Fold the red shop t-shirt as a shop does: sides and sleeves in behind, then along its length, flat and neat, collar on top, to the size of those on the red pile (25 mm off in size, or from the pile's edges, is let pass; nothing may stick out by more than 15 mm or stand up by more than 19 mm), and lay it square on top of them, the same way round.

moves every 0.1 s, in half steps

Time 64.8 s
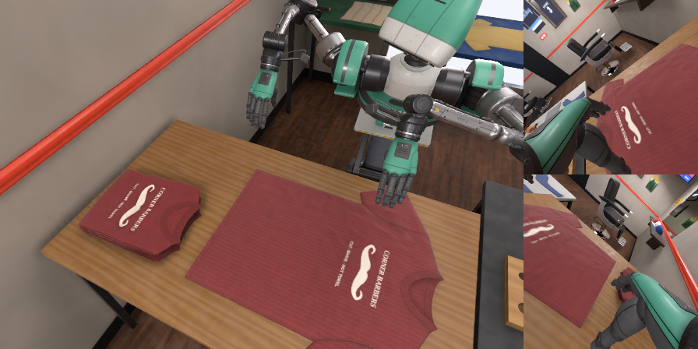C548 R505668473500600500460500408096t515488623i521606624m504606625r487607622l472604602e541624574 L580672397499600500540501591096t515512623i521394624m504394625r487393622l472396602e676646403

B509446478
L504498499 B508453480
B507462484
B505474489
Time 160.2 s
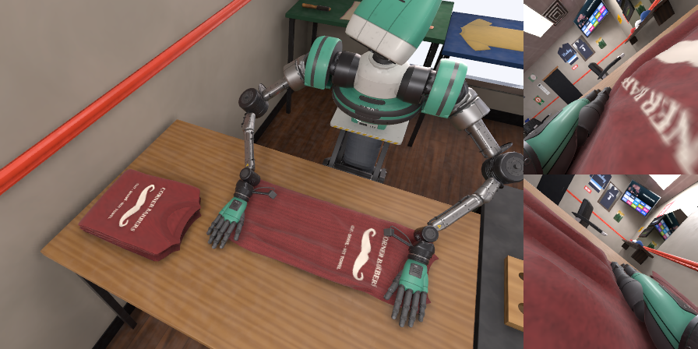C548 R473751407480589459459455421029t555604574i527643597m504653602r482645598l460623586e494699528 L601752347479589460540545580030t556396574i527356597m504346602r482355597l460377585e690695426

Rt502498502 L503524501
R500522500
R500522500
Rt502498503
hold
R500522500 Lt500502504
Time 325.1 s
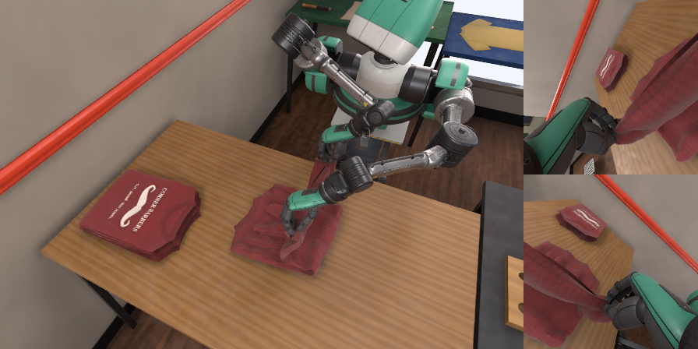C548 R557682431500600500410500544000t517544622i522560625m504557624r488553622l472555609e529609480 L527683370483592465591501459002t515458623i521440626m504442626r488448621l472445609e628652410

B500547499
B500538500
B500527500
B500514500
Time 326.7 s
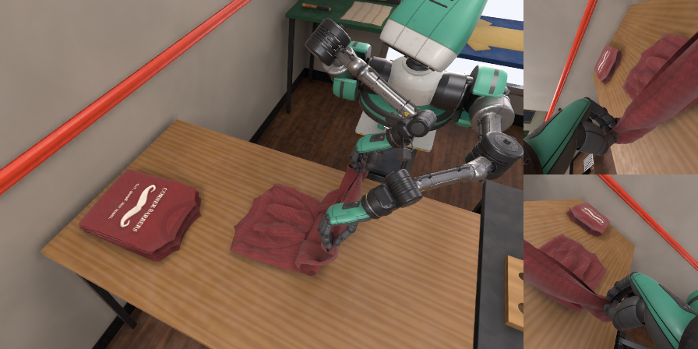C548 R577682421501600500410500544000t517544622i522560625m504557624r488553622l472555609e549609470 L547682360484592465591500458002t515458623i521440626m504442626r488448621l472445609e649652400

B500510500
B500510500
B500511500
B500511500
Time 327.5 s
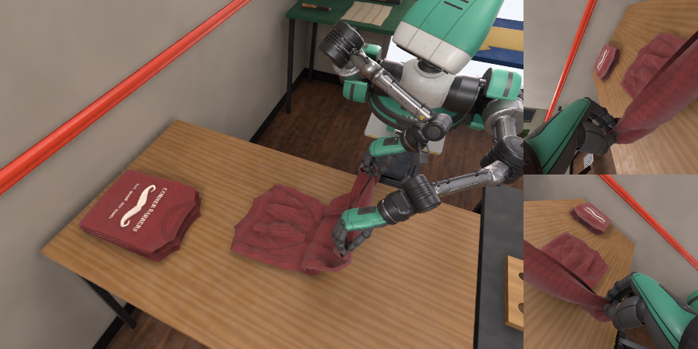C548 R585682417501600500410500544000t517544622i522560625m504557624r488553622l472555609e558609466 L555682356484592465591500458002t515458623i521440626m504442626r488448621l472445609e657652396

B500511500
B500511500
B500510500
B500510500
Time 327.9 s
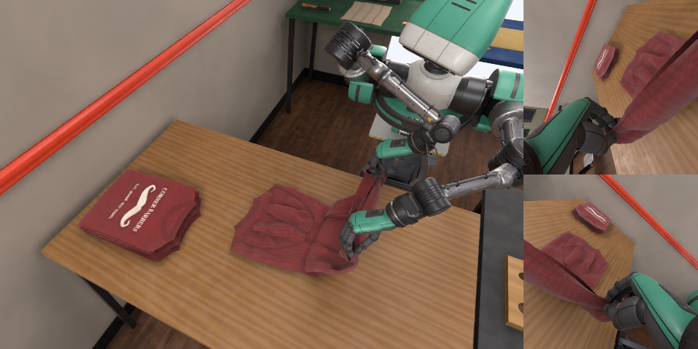C548 R589682415501600500410500544000t517544622i522560625m504557624r488553622l472555609e561609464 L559682354484592465591500458002t515458623i521440626m504442626r488448621l472445609e661652394

B500510500
B500509500
B500508500
B500508500
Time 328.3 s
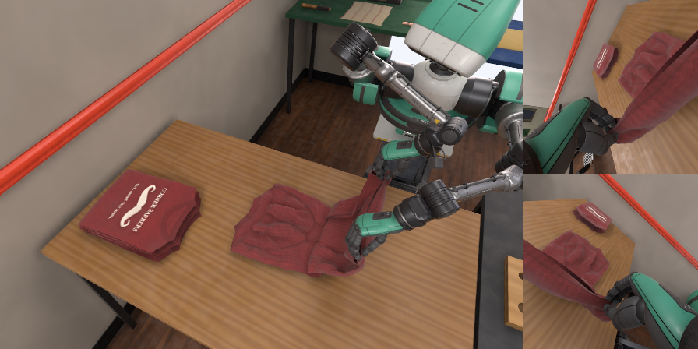C548 R593682413500600500410500544000t517544622i522560625m504557624r488553622l472555609e565609462 L563682352484592465591500458002t515458623i521440626m504442626r488448621l472445609e664652393

B500507500
B500506500
B500505500
B500505499
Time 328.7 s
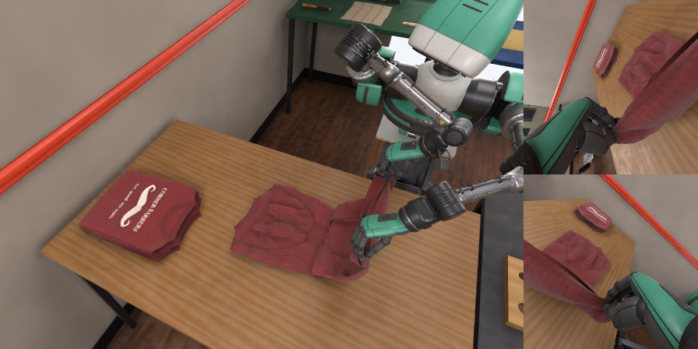C548 R595682412501600500410500544000t517544622i522560625m504557624r488553622l472555609e567609461 L565682351484592465591500458002t515458623i521440626m504442626r488448621l472445609e667652391

B500504500
hold
B500501500
hold
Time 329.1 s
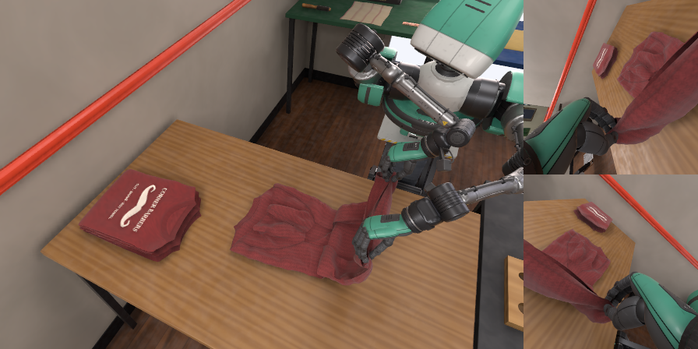C548 R596682411500600500410500544000t517544622i522560625m504557624r488553622l472555609e568609461 L566682350484592465591500458002t515458623i521440626m504442626r488448621l472445609e668652391

hold
hold
hold
hold
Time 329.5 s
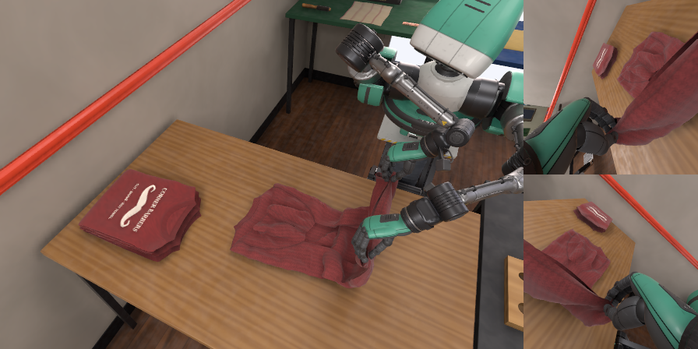C548 R596682411501600500410500544000t517544622i522560625m504557624r488553622l472555609e568609461 L566682350484592465591500458002t515458623i521440626m504442626r488448621l472445609e668652391

hold
hold
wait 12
R508504497499500498500 L508502497
R517508493 L517506493499498498500
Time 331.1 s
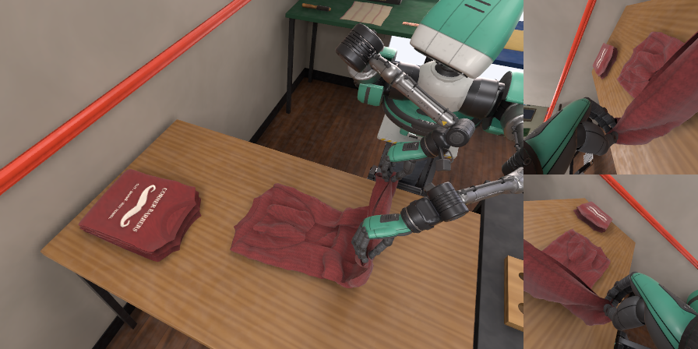C548 R596682411501600500410501544000t517544622i522560625m504557624r488553622l472555609e568609460 L566683350484592465591500458002t515458623i521440626m504442626r488448621l472445609e668652391

R522510490498500497500 L522510490498498497500
R524510489498500497500 L524512489498498497500
R526512488497500495500 L526512488498498497500
R528514488497500495500 L527514487498498494500
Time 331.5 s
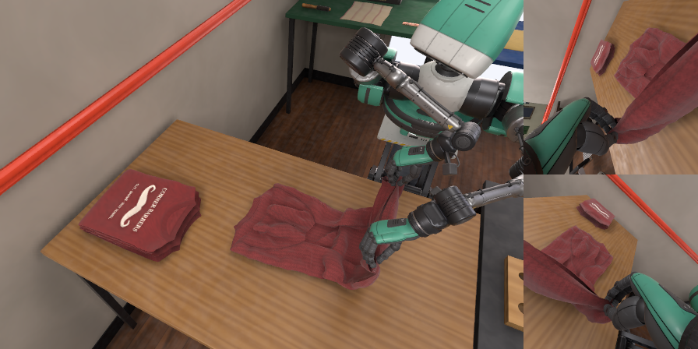C548 R601685409503600498411504545000t517544622i522560625m504557624r488553622l472555609e571611457 L571685348486592464592498460002t515458623i521441626m504442626r488448621l472445609e672653389

R530516487498498494500 L529516486498498494500
R532516486498498494500 L532518486497498495500
R533518485496500493500 L533518485498496497500
R533520485496500493500 L533518485497496495500
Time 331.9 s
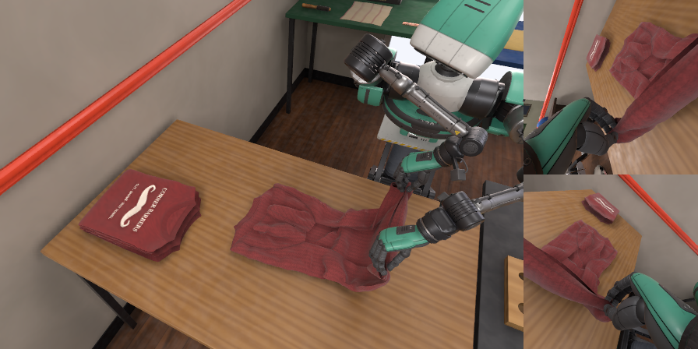C548 R608688406507600497410508544000t517544622i522560625m504557624r488553622l472555609e574613454 L578689345490592462592494462002t515458623i521441626m504442626r488448621l472445609e677655387

R533520485497500495500 L534518482498498494500
R535522484497500495500 L534520482498498494500
R537522483496500493500 L535522484497496495500e527502494
R537524483497500492500 L537524483497496495500e530500495
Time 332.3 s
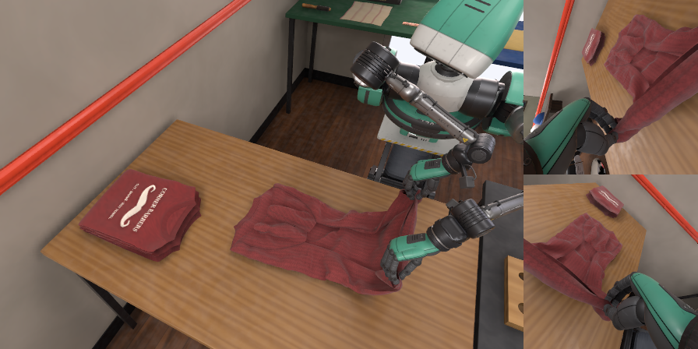C548 R615693402511599494411513544000t517544622i522560625m504557624r488553622l472555609e578617450 L585693341495591460593489464002t515458623i521441626m504442626r488448621l472445609e683656386

R538524485497500492500e507536474 L537524483497498495500
R536526486496500493500e500546471 L535526484498498494500
R535526484496500493500e504544473 L536528481498496494500
R535526484496500493500e509538477 L536526481497498495500
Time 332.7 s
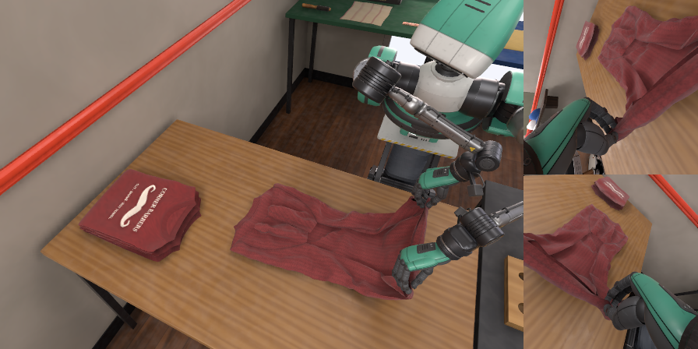C548 R623699398516598492412518543000t517544622i522560625m504557624r488553622l472555609e579624444 L593699337499591458593485466002t515459623i521441626m504442626r488448621l472445609e688657385

R535528484497500495500e515528483 L537526483497498495500
R535528484497500495500e523520485 L535526484497498495500
R535528484497498495500e529516486 L533528485497498495500
R533528485496500493500e524514489 L535530484498496494500
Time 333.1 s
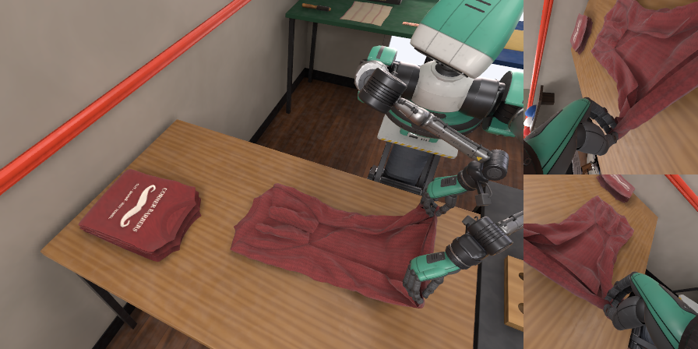C548 R630705395519598490412522543000t517544622i522560625m504557624r488553622l472555609e584630441 L601705334503590456593481468002t515459623i521441626m504442626r488448621l472445609e693659385

R533530485497500492500e524516489 L533530485498496494500
R532530486498500494500e528516488 L532528483497498495500
R532530486497500495500 L531530485498498497500
R532530486497500495500 L532530486498498497500
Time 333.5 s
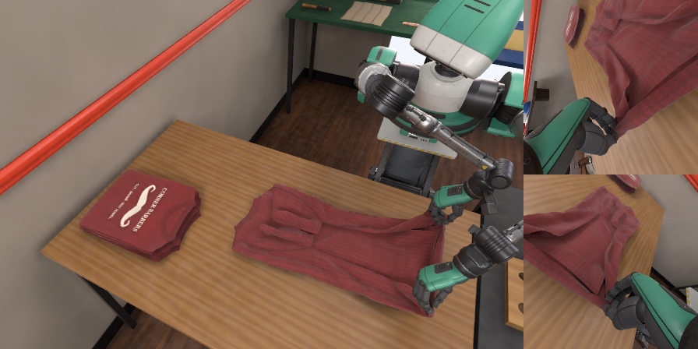C548 R637711391524596488413526542000t517544622i522560625m504557624r488553622l472555609e589633438 L608711330507589455593477470003t515459623i521441626m504442626r488448621l472445609e697661384

R530530487497500495500 L530530487497498495500
R527528487497500495500 L527530487
R526526488497500495500 L526528488499498496500
R524526489 L526526488499498496500
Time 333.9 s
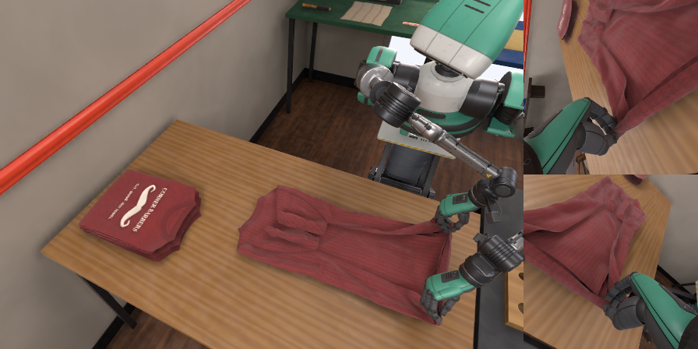C548 R643717388527595487414530542000t517544622i522560625m504557624r488553622l472555609e594638436 L614718327511588454592474472003t515459623i521441626m504442626r488448621l472445609e700664385

R524526489498500497500 L522524490498498497500
R522524490497500495500e512528492 L521524488498498497500
R521522491e507528496 L519522490498498497500
R517522493498500497500e511524495 L519522492m500505498
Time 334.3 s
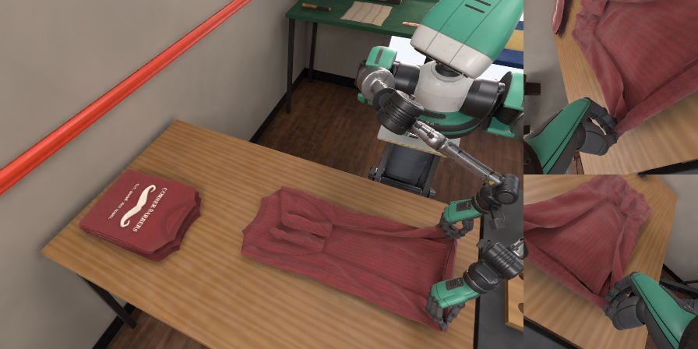C548 R648723386529595485415533542000t517544622i522560625m504557624r488553622l472555609e597644435 L618723325513587453592471473003t515459623i521441626m504442625r488448621l472445609e701665385

R517520493e514524496 L517522493499500498500
R514516496499500498500e508520497 L514518493499500498500
R508510497e503514498
R502502499499500498500 L503502501
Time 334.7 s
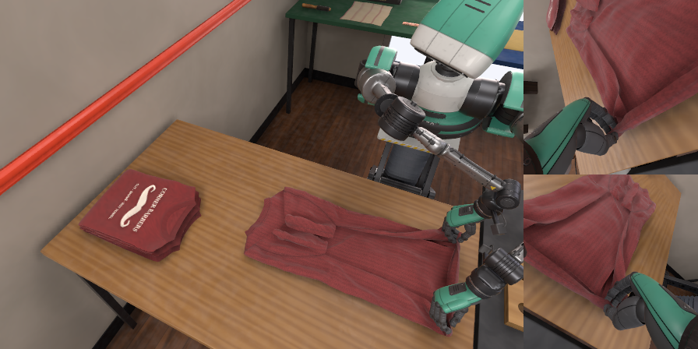C548 R651726385530594485415534541000t517544622i522560625m504557624r488553622l472555609e599648434 L621727324514587452592470473003t515459623i521441626m504442626r488448621l472445609e702667385

hold
hold
R501500502 L500498500
hold
hold
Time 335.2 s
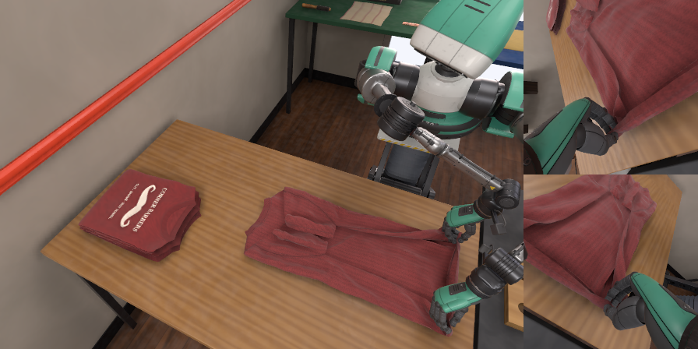C548 R651726385531594485416534541000t517544622i522560625m504557624r488553622l472555609e599648434 L621726324514587452592470473003t515459623i521441626m504442626r488448621l472445609e703667385

R501500502
R501500502
hold
R500500500
hold
R500502500 L500502500
R502506499 L500504500
R502508499 L502508499499500498500
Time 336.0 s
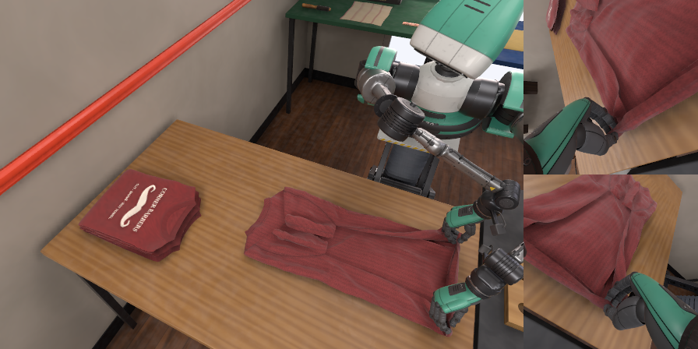C548 R651727385531594485416534541000t517544622i522560625m504557624r488553622l472555609e599649434 L621727324514587452592470474003t515459623i521441626m504442626r488448621l472445609e703667385

R503510501 L502512499
R502512499e501520497 L502514499
R502514499 L500514500
R502512499 L500512500
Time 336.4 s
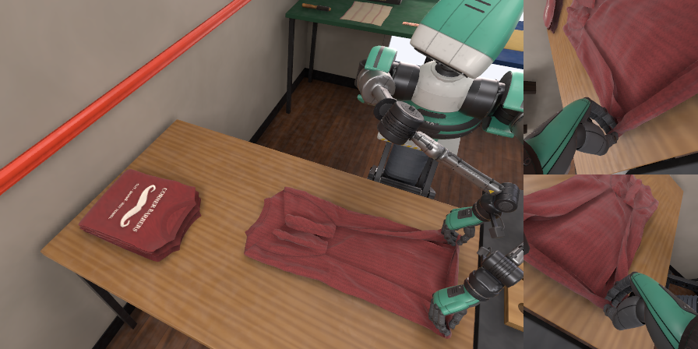C548 R651730385531594485416534541000t517544622i522560625m504557624r488553622l472555609e599652434 L622730323515586452591469474003t515459623i521441626m504442626r488448621l472445609e702668385

R503510501500498500500 L503512501
R502508499t502523488i498482493m500492497l500501500 Lt501488496i499509497r500499500
Rt500511496i499489497m500497499r500503500l500503500 L502502499t500496498i499505498m500502498r500496500l500496500
R500500500t499495501i500498499m500502500r500507500l500506500 Lt500505500i500500499m500499499r500493500l500494500
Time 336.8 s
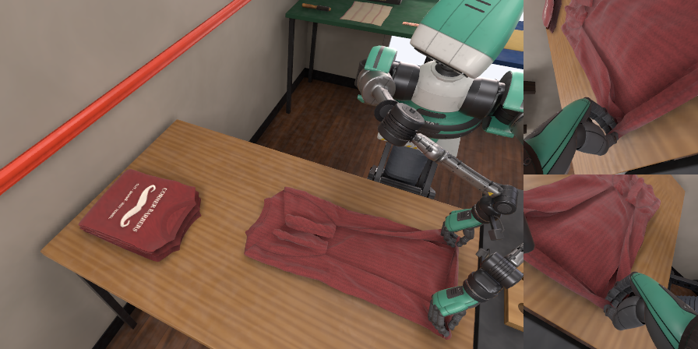C548 R652731384531594485415534541000t516544622i521559625m504557625r488554622l472556609e600653434 L622731323515586452592469474003t515459623i521441626m504442625r488446621l472444609e702669386

Rt499490502i500501500m500503500r500507500l500507500 Lt500507501i500499500m500497500r500493500l500494500
Rt498488502m500503500 Lt500507501i500498500l500495500
Rt499491502i500502501m500502501l500502500 Lt500505501
Rt500492501i500506501m500505501r500506500l500505500 Lt500507500i500493500m500495500r500494500l500493500
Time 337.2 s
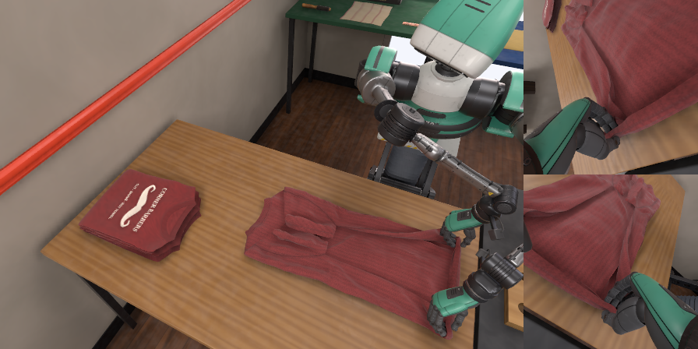C548 R652731384531594485415534541013t515532624i521560625m504561625r488561622l472563609e600653434 L622731323515586452592469474013t515467624i521440625m504439625r488440621l472437609e702669386

Ri500506500m500506500r500507500l500506500 Li500491500m500494500r500493500l500493500
Rm500505500r500505500 Li500491500
hold
hold
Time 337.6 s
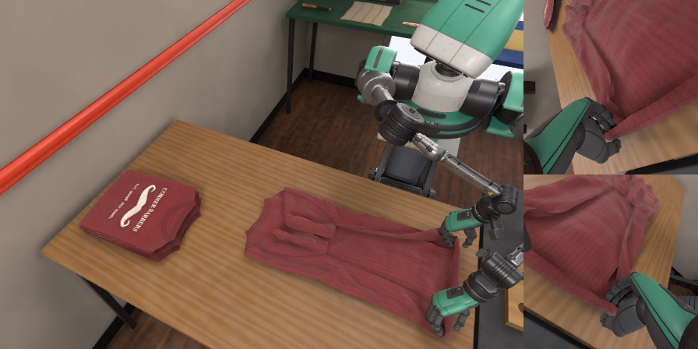C548 R652731384531594485415534541024t515527625i521566625m504566625r488567622l472569609e600653434 L622731323515586452592469474025t515473624i521432625m504433625r488433621l472431609e702669386

hold
Rt500495500i500505500m500505500r500505500l500505500 Lt500506500i500491500m500494500r500494500l500494500
Rt500494500i500506500m500506500r500507500l500506500
Ri500505500m500505500 Li501491501
hold
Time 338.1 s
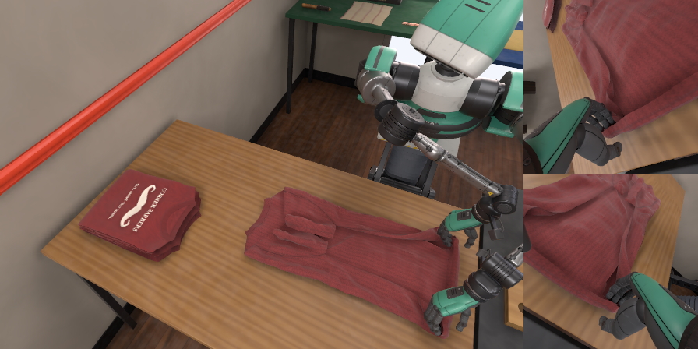C548 R652731384531594485415534541035t515522625i521572625m504572625r488573622l472574609e600653434 L622731323515586452592470474036t515478624i521426625m504428625r487427621l472425610e702669386

Rt500499500
Li501496501
hold
Li500497501
Li500497501
Li500497501
Li501497500
L500504500i501498500
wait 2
R499498498
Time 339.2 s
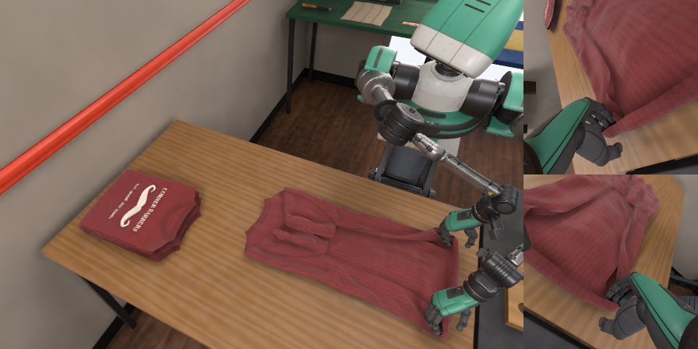C548 R652731384531594485415534541036t515521625i521572625m504572625r488573622l472575609e600653434 L622731323515586452592470474037t515479624i521427625m504427625r487427621l472425609e702669386

hold
hold
hold
R500490500 L503494501i500498500
R503478501 L504484499
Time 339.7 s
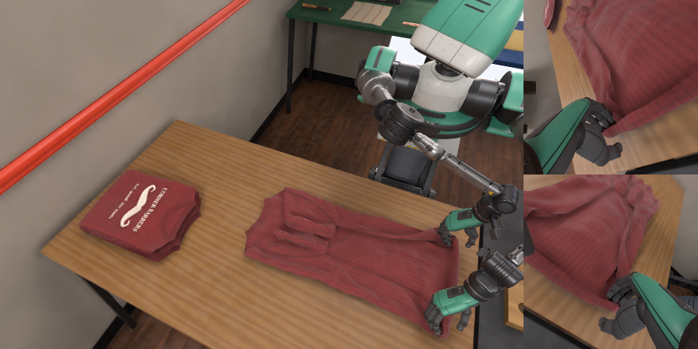C548 R652730384531594485415534541036t515521625i521572625m504572625r488573622l472575609e600652434 L622730323515586452592470474037t515479624i521426625m504427625r487427621l472425609e702668386

R503468501500502500500 L503474498
R503462501 L502468499i500501500
R502460499 L503464501500498500500i500502500
R500460500 L501464502i500502500e503478498
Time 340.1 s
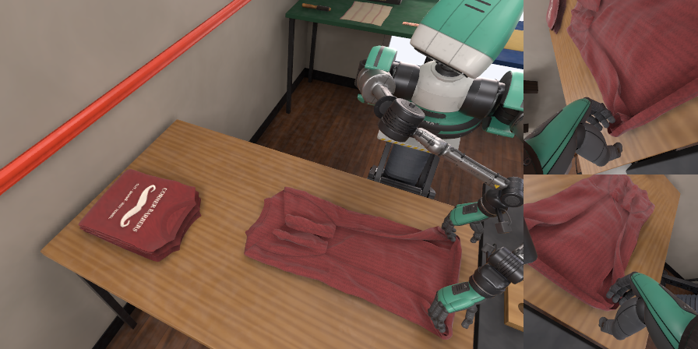C548 R652722384531594485416534541036t515521625i521572625m504572625r488573622l472575609e599649434 L623724323515586452592470474037t515479624i521426625m504427625r487427621l472425609e703666385

R499460503 L500462500
R496458505501498502500e491488501 L498460501
R493458507501494504500e484498501 L497458502502496503500
R486458507501492504500e478500500 L494458506503494505500
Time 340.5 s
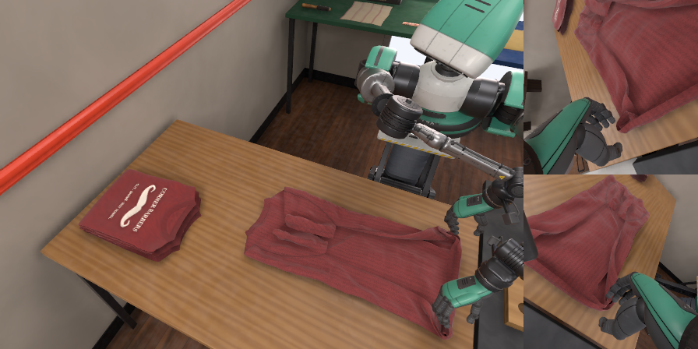C548 R651713385529595486414533539036t515521625i521572625m504572625r488574622l472575609e597646435 L622715323515587453593471476037t515479624i521427625m504427625r487427621l472425609e704662385

R481458510502490506500e475498502 L493458507504494509500
R476460514500488507500e474498500 L489458509505492511500
R473462518499484510500 L487458509504490514500
R472464519501482512500 L484462513504490514500
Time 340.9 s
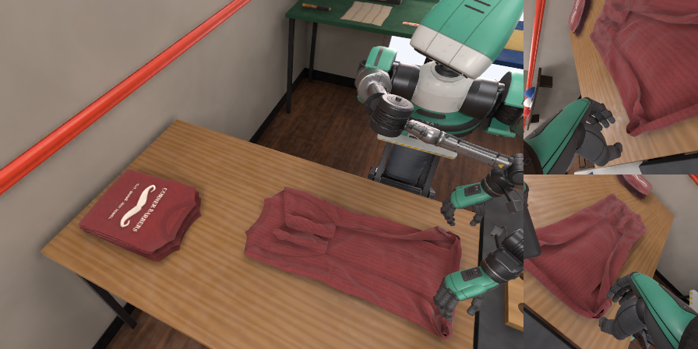C548 R646705388525596489409527530036t515521625i521572625m504572625r488574622l472575609e591645435 L620707326510590456596480481037t515479624i521427625m504427625r487427621l472425609e706660385

R469466518501482512500 L484464513504488514500
R467470519501482512500 L483466514505488516500
R466472520501482512500 L484468513507488514500
R467476519501482512500 L484472513507490514500
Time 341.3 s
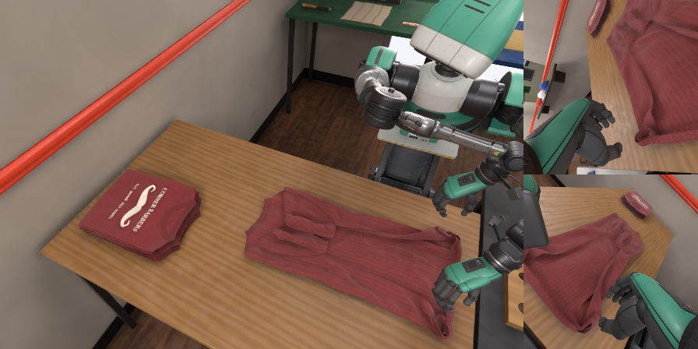C548 R638699393518598492404519518036t515521625i521572625m504572625r488574622l472575609e586640437 L616700329504592461599491488037t515479624i521427625m504427625r487427621l472425609e708659385

R471480517502484511500 L486476512504490514500
R474484515501488509500 L488482510503490512500
R487490509502492506500 L493488507
R495496503
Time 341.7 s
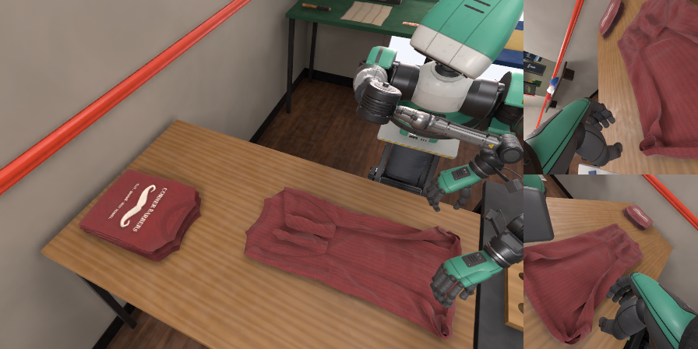C548 R634696395514599494401514510036t515521625i521572625m504572625r488574622l472575609e582637438 L614697330499593463600498493037t515479624i521427625m504427625r487427621l472425609e709659385

hold
hold
B499499500
L498500501 B492495500
B479488500
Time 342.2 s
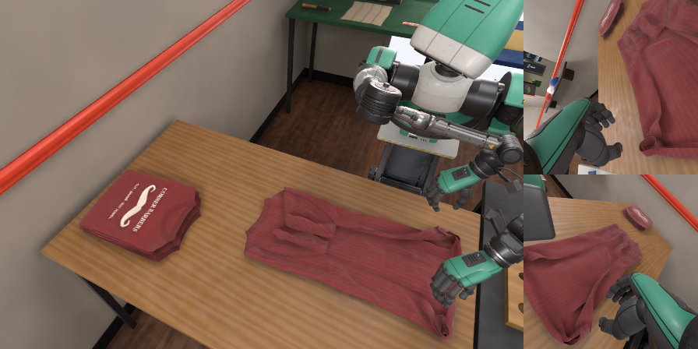C548 R634697396513599494401514510036t515521625i521572625m504572625r488574622l472575609e582637440 L613697331499593463600498493037t515479624i521427625m504427625r487427621l472425609e709659387

L500496507500500500500 B467481500
R500492514497500499500 B460477500
B462478500
L498498501 B472483500
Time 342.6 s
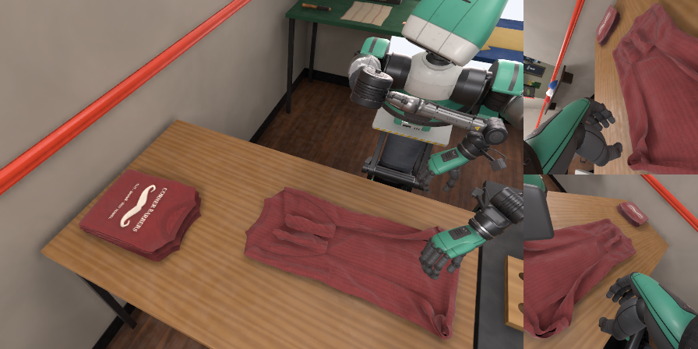C548 R633696415514599493402514510036t515521625i521572625m504572625r488574622l472575609e581637457 L612696350499593463600498493037t515479624i521427625m504427625r487427621l472425609e708659404

B487492500
hold
hold
hold
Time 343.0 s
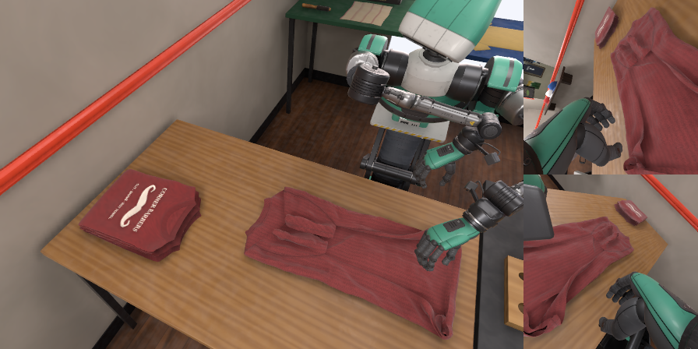C548 R632697417514599494402514510036t515521625i521572625m504572625r488574622l472575609e580637461 L612698352499593464600498493037t515479624i521427625m504427625r487427621l472425609e707659408

hold
R501496509
hold
hold
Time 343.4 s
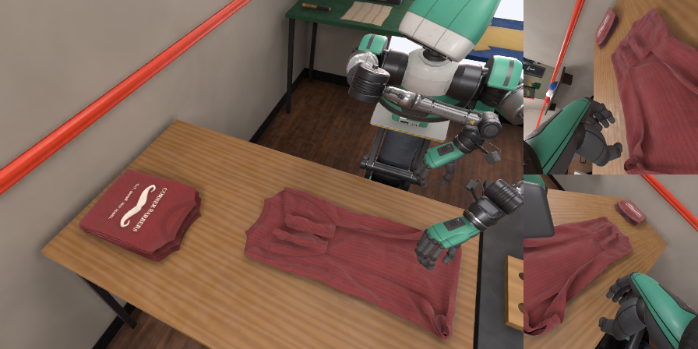C548 R632696418514599493402514510036t515521625i521572625m504572625r488574622l472575609e581637461 L612696353499593463600498493037t515479624i521427625m504427625r487427621l472425609e707659408

hold
hold
R499498503
R496498501500498500500t500495500i500505500m500505500r500504500l500505500 L501498502501498502500
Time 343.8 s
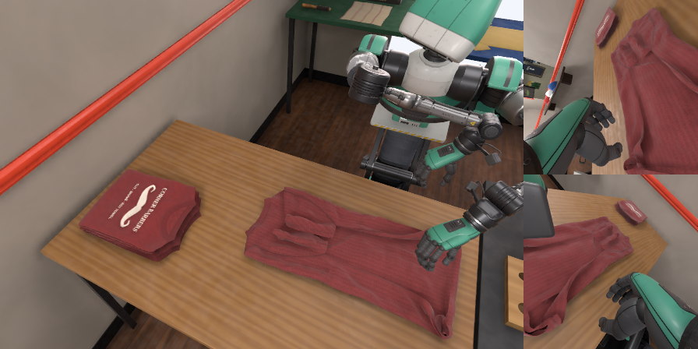C548 R632696417514599494402514510036t515521625i521572625m504572625r488574622l472575609e581637461 L612697352499593463600498493037t515479624i521427625m504427625r487427621l472425609e707659408

R487500499501494502500t500490500i500510500m500510500r500510500l500510500 L502500499502492503500
R479500497499492503500t500489500i500510500m500510500r500510500l501508500 L502502496503486505500
R474500498499490503500 L503502493503484505500
R472500497499488503500l500503500 L504502495504482507500
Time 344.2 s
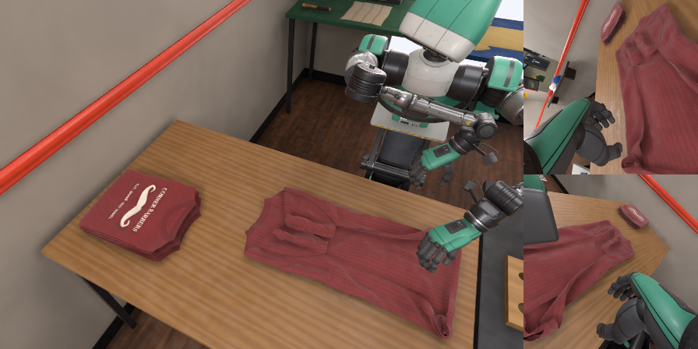C548 R629696417512599494401513505057t515511625i521583625m504583625r488584622l473584609e578636462 L612697352499594465600501501037t515479624i521427625m504427625r487427621l472425609e709659408

R470500498501488504500 L504502495506480508500
R469498497501488504500e478490510 L504502495506478508500
R466498496501486504500e479476516 L504502495504478507500
R465500497501486504500e481472518 L504502495504478507500
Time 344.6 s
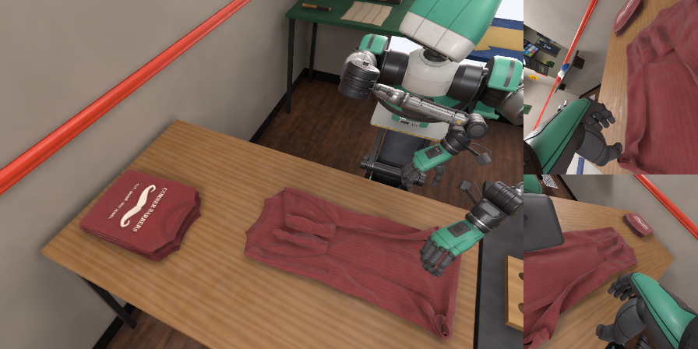C548 R622696416510599496401510495059t515509625i521583625m504584625r488584622l472586609e573634464 L613698351499595469598507516037t515479624i521427625m504427625r487427621l472425609e710659408

R465500497501486504500e479480516 L504504495506476508500
R463500495501484504500e472490516 L504504492506474508500
R461498495501484504500e471490517 L504502492504474509500
R459500496502484503500 L503504493504474509500
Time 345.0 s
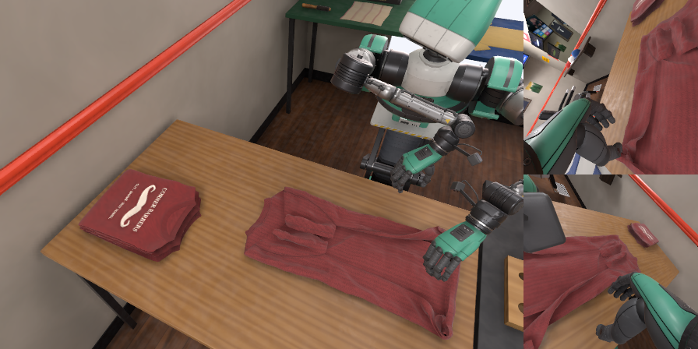C548 R614697415508600497402507484059t515509625i521583625m504584625r488584622l472586609e568631467 L614699349498596472593512534037t515479624i521427625m504427625r487427621l472425609e712660409

R457500497501484504500 L504504495507472510500
R457502497501484504500 L506506494507470510500
R456500495499484503500 L504504492504470509500
R455500497499482503500 L504506492504470509500
